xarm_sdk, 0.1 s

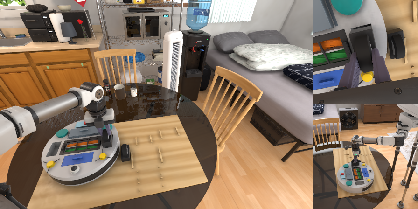R 755 18 143, 0 -1 -100, -21 -98 1, 21. Base. Camera 251 -32 655, 73 -30 -61, -37 -93 0
arm.set_servo_cartesian([755.2, 18.2, 142.9, 179.6, -0.3, -12.2])
arm.set_gripper_position(163)
base.move(0.0, 0.0, 0.0)

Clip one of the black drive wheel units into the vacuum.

arm.set_servo_cartesian([756.4, 18.8, 140.9, 179.7, -0.5, -11.8])
arm.set_gripper_position(0)
